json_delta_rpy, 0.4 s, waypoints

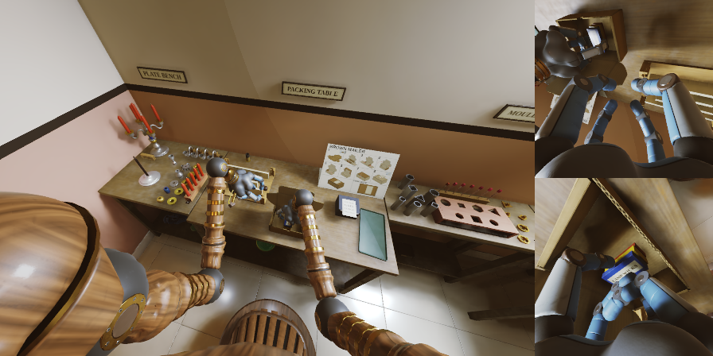R 620 15 836, 14 14 -98, -1 99 14, 58, tips 0 -35 176, -25 0 113, 0 43 179, 16 0 147. L 629 211 1023, 34 -41 -85, -55 65 -53, 44, tips 0 32 179, 32 0 179, 0 -31 179, -32 0 179. Base. Camera 112 20 1755, 64 16 -75, 24 -97 0

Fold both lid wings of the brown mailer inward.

{"right": {"position": {"x": -12.3, "y": -23.2, "z": 63.2}, "rotation": {"roll": -6.0, "pitch": -3.9, "yaw": -0.5}, "thumb": {"thumb_x": 0.0, "thumb_y": -0.4, "thumb_z": 0.4}, "index": {"index_x": -0.5, "index_y": 0.0, "index_z": 0.6}, "middle": {"middle_x": 0.0, "middle_y": -0.7, "middle_z": -0.4}, "ring": {"ring_x": 4.4, "ring_y": 0.0, "ring_z": -5.0}}, "left": {"position": {"x": 0.0, "y": 0.0, "z": 0.1}, "thumb": {"thumb_x": 0.0, "thumb_y": 0.2, "thumb_z": 0.0}, "index": {"index_x": -0.4, "index_y": -0.2, "index_z": -0.7}, "middle": {"middle_x": 0.0, "middle_y": -0.1, "middle_z": 0.0}, "ring": {"ring_x": -0.3, "ring_y": -0.1, "ring_z": -0.1}}, "base": {"forward": 0.1, "left": -0.1, "turn_left": 0.0}}
